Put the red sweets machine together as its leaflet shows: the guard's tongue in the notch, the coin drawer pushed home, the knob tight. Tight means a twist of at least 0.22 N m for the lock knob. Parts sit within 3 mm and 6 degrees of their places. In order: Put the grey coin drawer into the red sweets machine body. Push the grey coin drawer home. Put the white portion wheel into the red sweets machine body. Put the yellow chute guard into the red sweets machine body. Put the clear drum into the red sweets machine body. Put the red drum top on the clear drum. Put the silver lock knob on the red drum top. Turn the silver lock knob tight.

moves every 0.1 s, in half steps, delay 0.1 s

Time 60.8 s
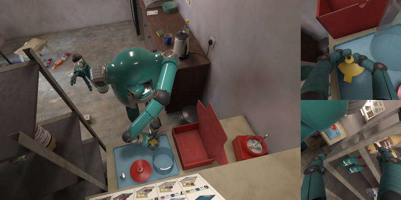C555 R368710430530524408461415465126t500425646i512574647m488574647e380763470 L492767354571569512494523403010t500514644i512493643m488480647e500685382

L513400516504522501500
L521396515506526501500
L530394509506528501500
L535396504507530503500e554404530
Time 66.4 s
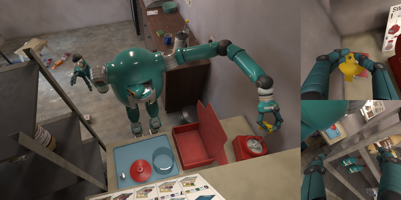C555 R368710430530524408461415465126t500425646i512574647m488574647e380763470 L634702340520571432403522495014t500516645i512489645m488481647e592659450

L503520491500500500500
L502516498
L500510498e498494498
hold
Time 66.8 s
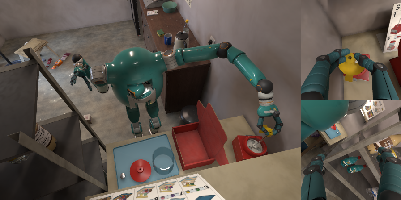C555 R368710430530524408461415465126t500425646i512574647m488574647e380763470 L635706338520571432403522495014t500516645i512490644m488481647e592661446

hold
L500500502
hold
hold
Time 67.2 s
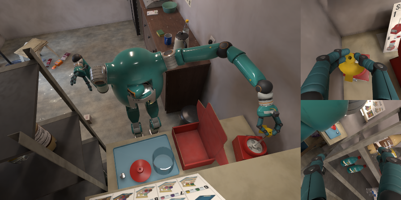C555 R368710430530524408460415465126t500425646i512574647m488574647e380763470 L634706338520571432403522495014t500516645i512490644m488481647e592660446

hold
L500506500502500500500
L500514500504500501500
L500526500508500501500
L500538498508500501500
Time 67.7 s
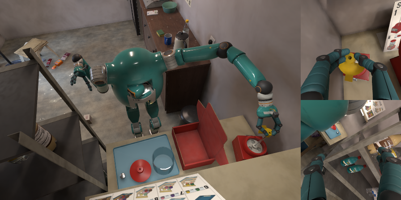C555 R368710430530524408461415465126t500425646i512574647m488574647e380763470 L634707338520571433403522495014t500516645i512490644m488481647e592660445

L500552498506498501500
L500562500
L500568500
L500574500
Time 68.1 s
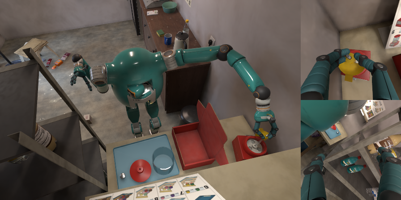C555 R368710430530524408461415465126t500425646i512574647m488574647e380763470 L634717338520575436402522495014t500516645i512490644m488481647e592663442

L500574500
L500570500
L500554500
L500536500
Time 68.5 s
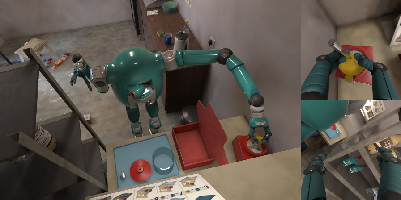C555 R368710430530524408461415465126t500425646i512574647m488574647e380763470 L635734338520575436402522495014t500516645i512490644m488481647e593668440

L500516500
hold
hold
hold
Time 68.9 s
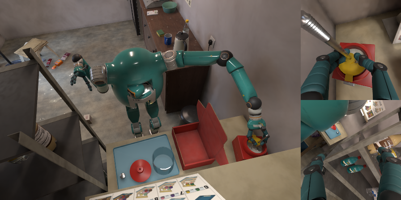C555 R368710430530524408461415465126t500425646i512574647m488574647e380763470 L635739338520575436403522495014t500516645i512490644m488481647e593670439

L500504500500502500500
L500506500500504500500
L500510500
L500514500500502500500
L500516500
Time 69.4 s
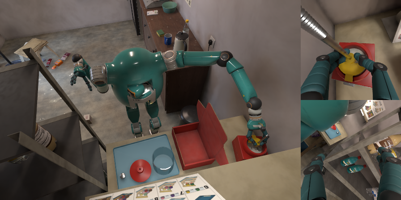C555 R368710430530524408461415465126t500425646i512574647m488574647e380763470 L635740338519575436402522497014t500516645i512490644m488481647e594671439

L500516500
L500512500
L500510500
hold
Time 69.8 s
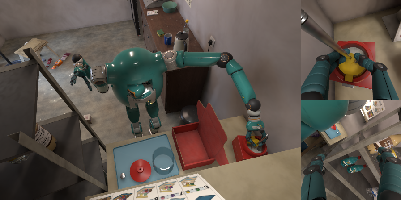C555 R368710430530524408461415465126t500425646i512574647m488574647e380763470 L634743338518575436402522498014t500516645i512490644m488481647e594673439

hold
Lt500496499m500507498
L500498502t500499499m500503499
L499492506t500501500i500499500m500499500
L498484512t500502500i500498500m500498500
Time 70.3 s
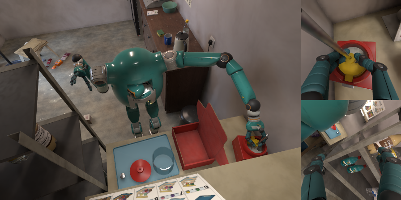C555 R368710430530524408461415465126t500425646i512574647m488574647e380763470 L634744338518575436402522498014t500516646i512490644m488481647e594673439

L493468521t500503500i500496500m500497500e500472526
L491454530t500504500i500496500m500496500e500462535
L490446536t500511500i500489500m500491500e502466546
L488448535i500488500m500494500
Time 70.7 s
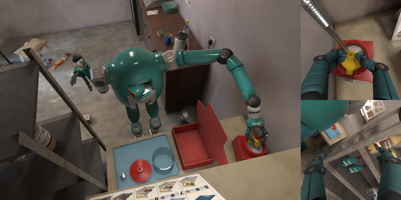C555 R368710430530524408461415465126t500425646i512574647m488574647e380763470 L634738342518575436402522497023t500520646i512482646m488478647e594668444

L492462526i500489501
L496476515i500495501
L499490508
hold
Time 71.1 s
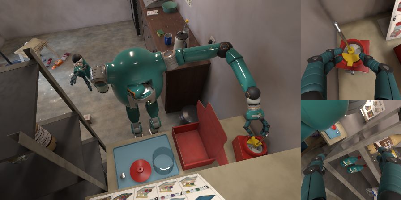C555 R368710430530524408461415465126t500425646i512574647m488574647e380763470 L632730348518575436402522497040t500529646i512472646m488472647e594664452

Li500501500
hold
Li500500501
Lt500511502i500489502m500489502
Lt500537500i500465500m500465500
Lt500556491i500443491m500442491
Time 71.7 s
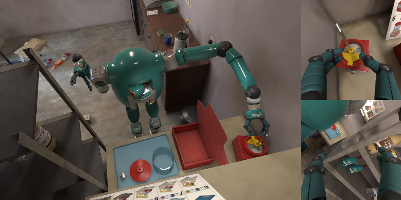C555 R368710430530524408461415465126t500425646i512574647m488574647e380763470 L632729348518575436402522497044t500531646i512470648m488470648e594664452

Lt500559479i500442483m500443483
Li500460482m500460482
Lt500520486i500478486m500478486
hold
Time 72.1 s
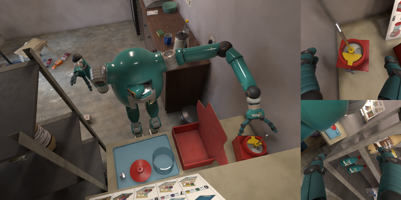C555 R368710430530524408461415465126t500425646i512574647m488574647e380763470 L632729348518575436402522497126t500594633i512408636m488408636e594664452

Lt500507494
Lt500502497
L500498500t500496503i500505503m500505503
L496488501t500488510i500513508m500513508
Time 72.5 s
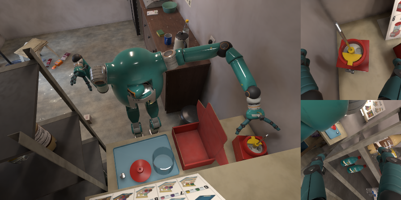C555 R368710430530524408461415465126t500425646i512574647m488574647e380763470 L632729348518575436402522497126t500602626i512399629m488399629e594664452

L492474501t500488510i500513508m500513508
L484452503498498502500t500489509i500512508m500512508
L474432502496496503500t500497502i500502501m500502501
L464416500496496503500t500494503i500505502m500505502
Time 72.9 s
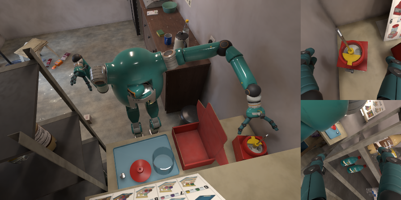C555 R368710430530524408461415465126t500425646i512574647m488574647e380763470 L630723348518574436402521497126t500590636i512412637m488412638e594662455

L457406499497496505500t500499501i500501500m500501500
L451402496495496505500t500496503i500504503m500504503
L444404493495496505500t500492504i500507504m500507504
L435410489495496505500t500487506i500511505m500511505e490476502
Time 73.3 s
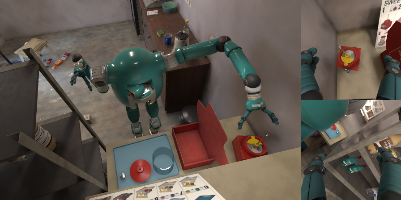C555 R368710430530524408461415465126t500425646i512574647m488574647e380763470 L621704348518573434402518493126t500586638i512415639m488415639e593659460

L429418486495496505500t500501499i500498499m500498499e489472496
L420426483495496505500t500500501i500499500m500499500
L414434482494496503500t500504499i500498500m500497500
L405448479496496503500t500504498i500497499m500497499
